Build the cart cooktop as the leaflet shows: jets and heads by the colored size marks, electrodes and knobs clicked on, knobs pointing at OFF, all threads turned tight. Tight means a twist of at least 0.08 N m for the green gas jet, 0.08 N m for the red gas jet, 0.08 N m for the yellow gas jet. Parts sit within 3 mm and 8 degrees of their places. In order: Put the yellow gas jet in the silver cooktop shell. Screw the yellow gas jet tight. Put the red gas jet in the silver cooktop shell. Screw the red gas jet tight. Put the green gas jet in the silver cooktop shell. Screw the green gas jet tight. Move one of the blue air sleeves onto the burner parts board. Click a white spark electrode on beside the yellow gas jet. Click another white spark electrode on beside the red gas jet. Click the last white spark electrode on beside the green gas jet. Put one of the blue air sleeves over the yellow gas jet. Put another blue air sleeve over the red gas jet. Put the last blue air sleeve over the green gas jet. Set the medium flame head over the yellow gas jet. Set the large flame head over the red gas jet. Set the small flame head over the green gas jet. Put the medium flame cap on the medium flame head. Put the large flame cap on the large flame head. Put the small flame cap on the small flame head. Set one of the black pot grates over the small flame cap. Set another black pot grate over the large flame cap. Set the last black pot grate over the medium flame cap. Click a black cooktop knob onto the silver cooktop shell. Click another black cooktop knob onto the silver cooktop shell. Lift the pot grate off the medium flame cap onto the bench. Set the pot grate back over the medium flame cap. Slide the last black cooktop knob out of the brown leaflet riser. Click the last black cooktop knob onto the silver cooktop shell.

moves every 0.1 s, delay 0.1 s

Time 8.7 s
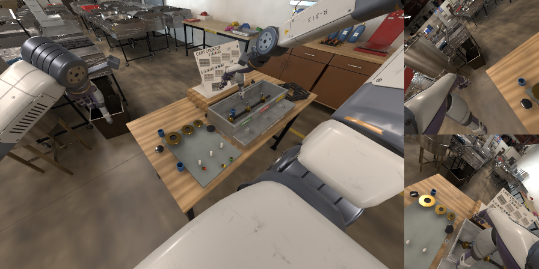C549 R533577381500600500437500578096t515488623i521606624m504606625r487607622l472604602e585488302 L414576347500600500563500422096t515512623i521394624m504394625r487393622l472396602e391557259 E460548

hold
R500498500 L500497500
R500491500e500491500 L500491500e500491500
R500482500e500482500 L500483500e500482500
R500475500e500476499 L500476500e500476500
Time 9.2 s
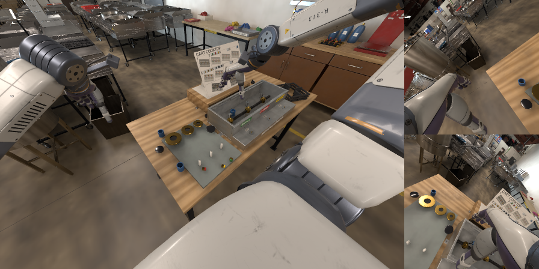C549 R533576380500600500437500578096t515488623i521606624m504606625r487607622l472604602e585489301 L414576347500600500563500422096t515512623i521394624m504394625r487393622l472396602e392558259 E460548

R500474499e500477498 L500473499e500476501
R500474500e500478498 L500474500e501477501
R500477500e500479499 L500477500e500478500
R500480500e500479500 L500480500e500479500
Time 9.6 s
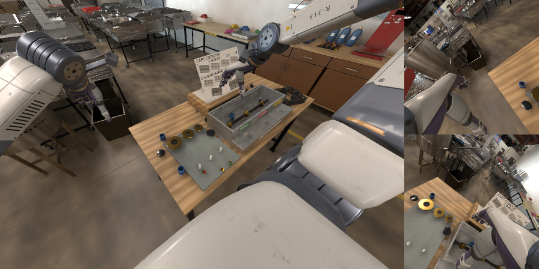C549 R533575381500600500437500578096t515488623i521606624m504606625r487607622l472604602e585488301 L414574347500600500563500422096t515512623i521394624m504394625r487393622l472396602e392557260 E460548

R500481500e500479501 L500480500e500479500
R500483500e500479502 L500483500e500481500
R500488500e500483504 L500488500e499485499
hold
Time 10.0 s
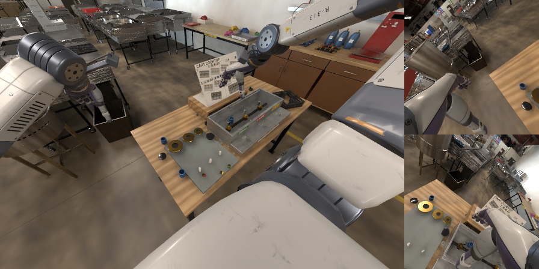C549 R533576381500600500437500578096t515488623i521606624m504606625r487607622l472604602e585489301 L414575347500600500563500422096t515512623i521394624m504394625r487393622l472396602e392558259 E460548

hold
hold
hold
hold
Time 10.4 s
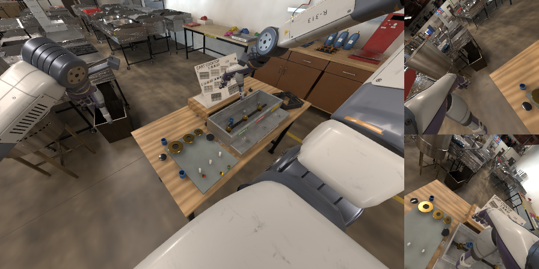C549 R533577380500600500437500578096t515488623i521606624m504606625r487607622l472604602e585488302 L414576347500600500563500422096t515512623i521394624m504394625r487393622l472396602e391557259 E460548

Rm500499500
Ri498500500m500488501r500494501l500499500
Ri496500500m500457488r500467498l502482507
Ri495500500m502442464r502438474l505451500
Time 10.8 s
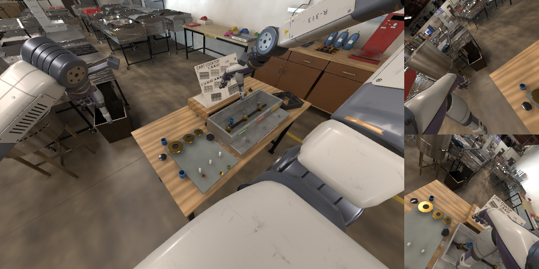C549 R533577381500600500437500578096t515488623i521606624m504604626r487606622l472604602e585488302 L414576347500600500563500422096t515512623i521394624m504394625r487393622l472396602e391557259 E460548

Rm502455454r502444453l507437475
Ri498500500m502479464r503468451l505454452
Rm501495484r502492471l503482460
Rm500498493r500499490l500500480
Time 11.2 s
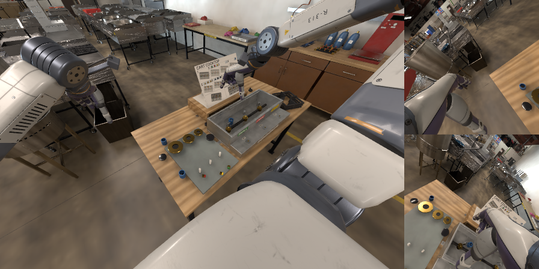C549 R533577381500600500437500578072t515488623i516604624m506545580r490540575l479537572e585488302 L414576347500600500563500422096t515512623i521394624m504394625r487393622l472396602e391557259 E460548

Rm500500496l501500496
Rm500500497r500501496l501501497 L499501500
Rr500500498l501500498 L498501498500501500500
Rr500500498l500501498 L496503495500503499500
